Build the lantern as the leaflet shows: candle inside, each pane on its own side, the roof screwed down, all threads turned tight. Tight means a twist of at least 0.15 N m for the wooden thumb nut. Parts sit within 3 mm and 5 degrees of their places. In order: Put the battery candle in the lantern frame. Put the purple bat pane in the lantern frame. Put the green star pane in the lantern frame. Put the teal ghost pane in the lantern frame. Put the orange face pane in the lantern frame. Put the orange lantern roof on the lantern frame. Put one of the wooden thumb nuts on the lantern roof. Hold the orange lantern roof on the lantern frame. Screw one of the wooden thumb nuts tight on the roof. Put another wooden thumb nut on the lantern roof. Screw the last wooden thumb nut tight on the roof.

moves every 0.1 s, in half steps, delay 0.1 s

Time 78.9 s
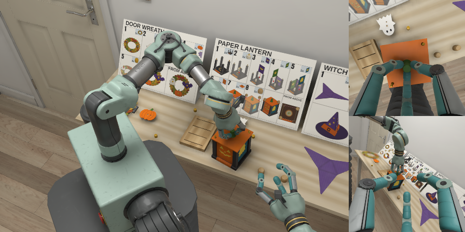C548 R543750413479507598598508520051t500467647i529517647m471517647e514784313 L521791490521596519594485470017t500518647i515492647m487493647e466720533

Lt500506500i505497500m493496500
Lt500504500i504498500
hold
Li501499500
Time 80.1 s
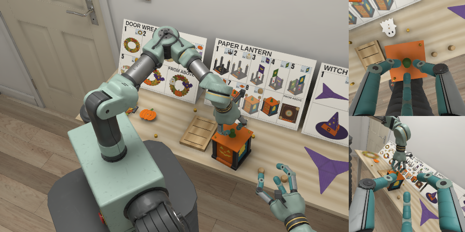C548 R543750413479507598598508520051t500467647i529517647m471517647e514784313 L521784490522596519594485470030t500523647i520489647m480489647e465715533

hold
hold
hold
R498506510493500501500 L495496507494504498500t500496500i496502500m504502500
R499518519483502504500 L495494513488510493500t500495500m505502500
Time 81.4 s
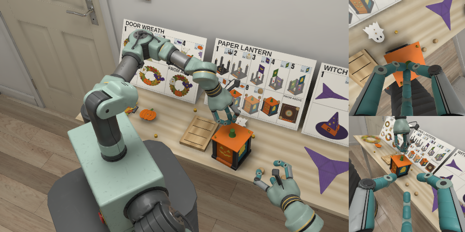C548 R544767427482543589597524508051t500467647i529517647m471517647e528774320 L521783498540590483578456456000t500509643i507497642m494497642e435729547

R504562558452514510500 L492508536466526466500t500504503i504497503m497498503
R504562558453514509500 L493512532467526465500t500506503i506496504m494496504
R504562558451516508500 L495518528470524464500
R503562555452516506500e546482597 L497522523472524462500m497498501
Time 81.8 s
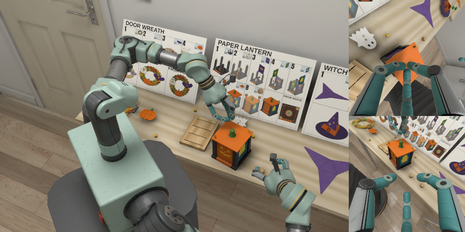C548 R545776435484560578595530496051t500467647i529517647m471517647e535772328 L520784503549579463565438455007t500513646i510494645m491495645e425735549

R503562555452518506500 L497524518473520465500
R503564555455518505500 L496524514476518468500
R502564557455520505500 L496520509480514474500
R502564557454520502500 L498514506487510479500
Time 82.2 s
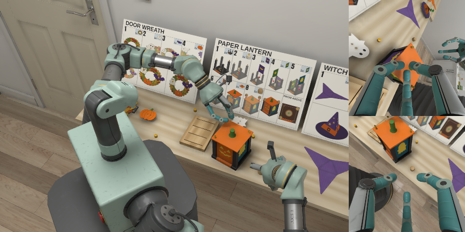C548 R546787443488578561593531480051t500467647i529517647m471517647e542769343 L520787506557562446546421459012t500515646i512493647m488493646e417742548

R502564557454520500500
R504564558455520499500
R504564558455522499500 L499498497499502497500
R502564557456522497500e506464626
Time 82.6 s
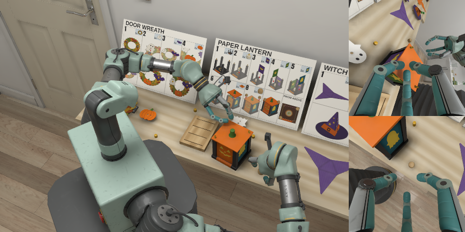C548 R547799452492591541590525463051t500467647i529517647m471517647e546765361 L520789507560553440538415462013t500515646i512493647m488493646e415747547

R503562555456524497500e501458628
R504562554457522495500e494454628
R503556549461520495500e486460622
R504550543466518494500e480466611
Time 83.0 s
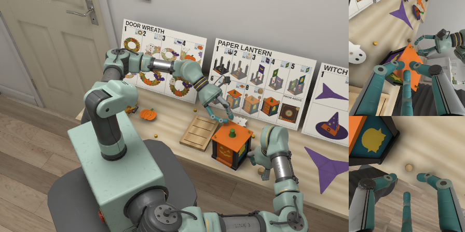C548 R547811462497599516584511446051t500467647i529517647m471517647e546758385 L520789507560553440537415462013t500515646i512493647m488493646e415747547

R503536534474514496500e479472593
R502526522482510497500e481480570
R501514513490506498500e487486542
hold
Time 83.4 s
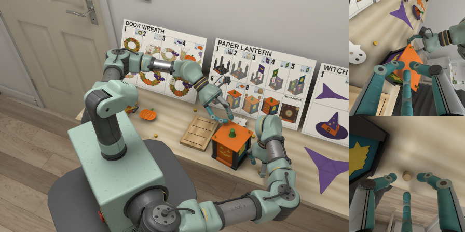C548 R548817467499600501579501439051t500467647i529517647m471517647e543754397 L520789507559553440537415462013t500515646i512493647m488493646e415747547

hold
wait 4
L500498496
R500498496 L500496494
hold
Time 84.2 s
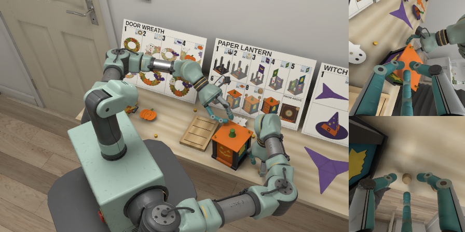C548 R548818468500600500579500438051t500467647i529517647m471517647e543753398 L520789507559553440537415462013t500515646i512493647m488493646e415747547

hold
R500496496
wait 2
R499510493t500505500i495497500m505497500
R498524488498502499500
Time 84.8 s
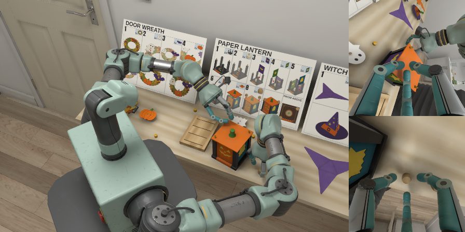C548 R548818468500600500579500438051t500467647i529517647m471517647e543753397 L520789506559553440537415462013t500515646i512493647m488493646e415747547

R496534488t500505500i495497500m505497500
R498532490t500505500i495497500m505497500
R498522495t500505500i495497500m505497500
Rt500505500i495497500m505497500
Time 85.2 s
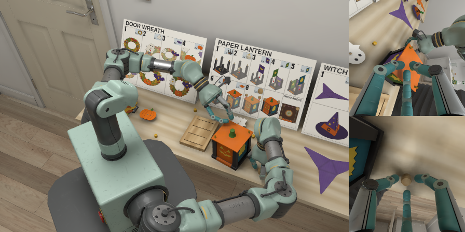C548 R548823467500600499578500438036t500474647i522513647m478513647e542756397 L520789506559553440537415462013t500515646i512493647m488493646e415747547

Rt500505500i494497500m506497500
Rt500505500i494497500m506497500
Rt500505500i494497499m506497499
Rt500503500i497498499m506496499
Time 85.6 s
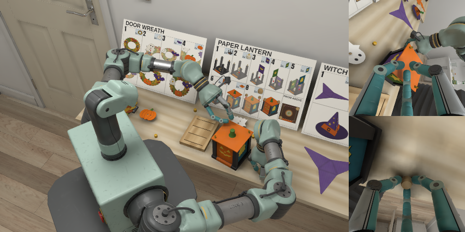C548 R548824467500600499578499438024t500479647i517510647m483510647e542757397 L520789506559553440537415462013t500515646i512493647m488493646e415747547

Rt500505497i492495496m507495496
Rt500514493i482489489m518489489
Rt500522487i472484480m527484480
Rt500524487i472483479m528484479
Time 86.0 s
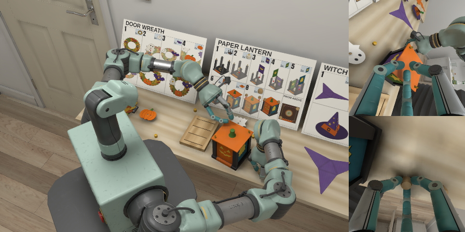C548 R548824467500600499578500438019t500481646i514509646m486508647e542757397 L520789506559553440537415462013t500515646i512493647m488493646e415747547

R499492497i473483480m527484480 L500498496
R499472497 L498508495
R500446500501496498500 L499516493
R505412509500490500500 L499520493
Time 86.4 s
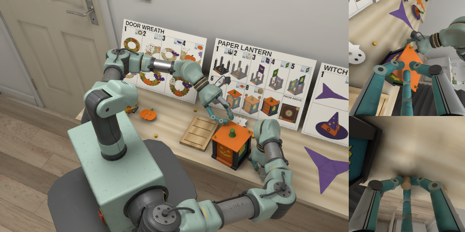C548 R548823467500600499578500438018t500482646i513509646m487508646e542756397 L520790506559553440537415462013t500515646i512493647m488493646e415747547

R509386521500480500500 L499518493
R500372541500474500500e501416544 L500516496
R486370559502470501500e489416563 L500514496
R468380576502468501500e473422580
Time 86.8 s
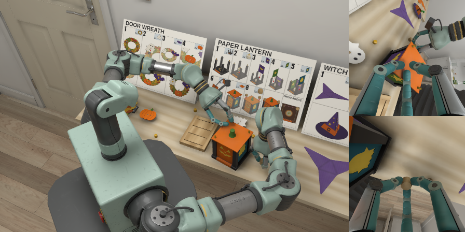C548 R549806471501600499584499446018t500482646i513509646m487508646e544742402 L520793505559553439537415462012t500515646i512494646m488494646e415749547

R457390586500468500500 L499506497499500502500
R453406587500472500500i474482480 Li501497501
R453422580500476500500 Li501496501m499496501
R460442564500480500500 L500502496500500500500i501495501
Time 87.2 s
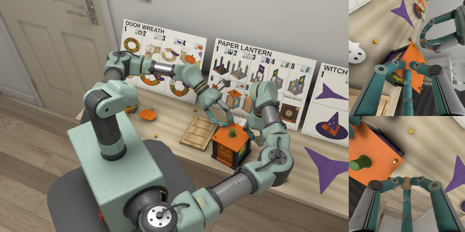C548 R544791483500600500591500459018t500482646i513509646m487508646e540733412 L520794505559553439537415462011t500515646i512496646m488496646e416749547

R470458546500484500500 Li501494502m499494502
R480474526
Li501493502m499494502
Lm499493502
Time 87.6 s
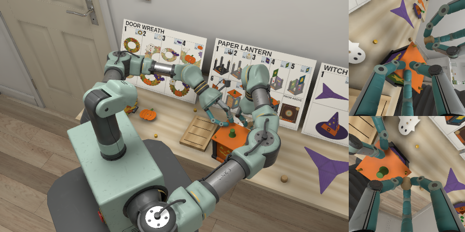C548 R539783492500600499595499468018t500482646i514509646m487508646e533727421 L520794505560552439537415463011t500515646i512495646m488495646e416749547

Li502493502
R499496497502500501500i475481481 Li502493502m499493502
Li502493502m499493502
Li502492502m499493502
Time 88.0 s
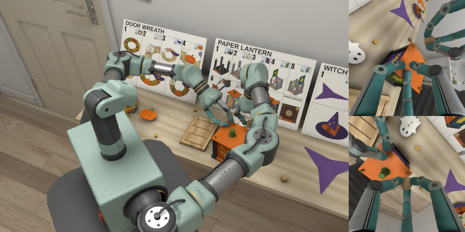C548 R538782492500600500595500469018t500481646i514508646m487508646e533726422 L520793505560552439537415463012t500515647i512494646m488494646e416749547

Lm499492502
hold
Li502492502
R502500496
R502516496 Li502492502
R501532498
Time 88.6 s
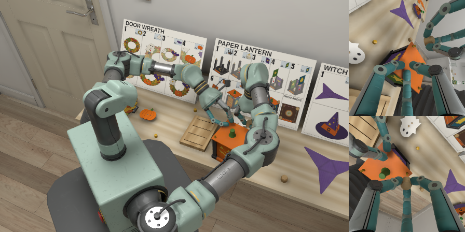C548 R538782492500600500595500469018t500481646i514508646m487508646e533726422 L520793505560552439537415463012t500515647i512494646m488494646e416749547

R501542498498500499500m525483481 Lm498492502
R501540498 Li502492502
R501534498 Li502491502
R499526497 Lm498492503
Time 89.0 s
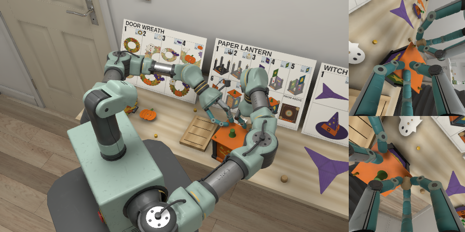C548 R539789492500600499595500469018t500481646i514508646m487508646e532730422 L520793505560552439537415463012t500515647i512493646m488493646e416749547

Li503491503m498491503
R499508497
R499502497
hold
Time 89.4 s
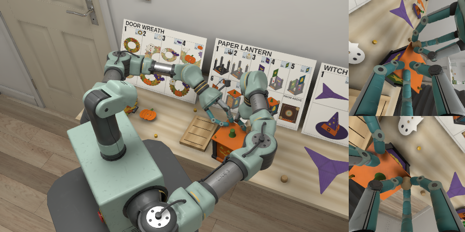C548 R539792492500600499595500469018t500481646i514508646m487508646e532732422 L520793505560552439537415463012t500515647i512493647m488493647e416749547

Lm497492502
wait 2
R499500497 Li503491502
R499504497 Lm497491502
hold
R500504496500506500500
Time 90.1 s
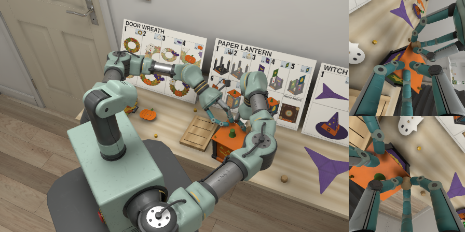C548 R538792492500600499595500469018t500481646i514508646m487508646e532732422 L520793505560552439537415463012t500515647i512493647m488493647e416749547

R500502496500544500500e495516502 Li504491502
R502500496501586498500 Lm496492502
R502500494501622498500
R502498494501638498500
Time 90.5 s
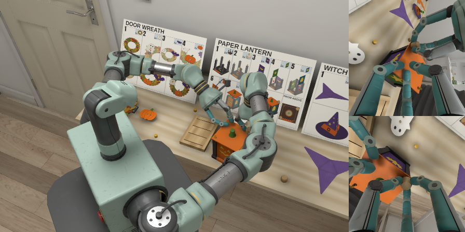C548 R538793492500600499584500446018t500481646i514508646m487508646e532734422 L520793505560552439537415463013t500515647i512493646m488493646e416749547

R502498494501646498500
R502500494501648498500e497508501
R503500493501648498500
R503498493501648498500e500498504 Li504492503
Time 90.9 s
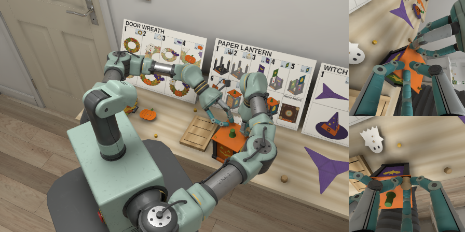C548 R538793492500600500522500402018t500481646i514508646m486508646e532736422 L520793505560552439536415463013t500515647i512493646m488493646e416749547

R503500493498648499500e497502503
R503500493498648499500t500524487i476482482m525483482e497496501
R501500492498648499500e497498501 Lm496491503
R501498492499648497500e498498499
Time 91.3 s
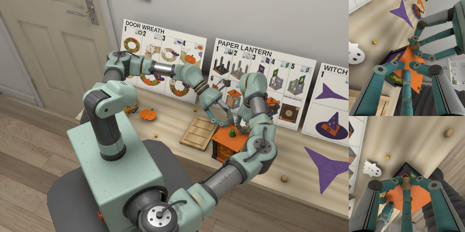C548 R538793492500600500438499422018t500481646i513508646m486507646e532736422 L520793505560552439536415463012t500515647i512493646m488493646e416749547

R501500492499648497500e497504503
R501500492498650499500e496504498 Li505491503m496491503
R501500492500650500500e498500504
R499500491500650500500t500524486i478481482m526483480e499500502
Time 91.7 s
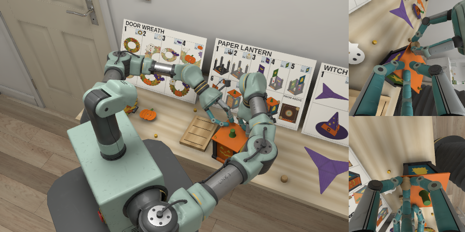C548 R538793492500600500400500490018t500481646i513508646m486507646e532737421 L520793505560552439536415463012t500515647i512493646m488493646e416749547

R499500491498648499500e497498503
R499500491498648499500e494504508
R499498493498648499500e494500504
R498500495500648500500 Lm496491503
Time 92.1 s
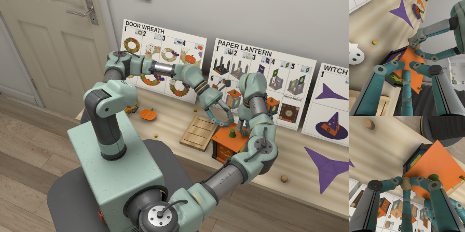C548 R538793492500600500417500556018t500481646i513508646m486508646e532737421 L520793505560552439536415463013t500515647i512493646m487493647e416749547

R498498495500648500500e495498507
R498500495500648500500 Li505491503
R497498497500648500500
R497500497499642502500
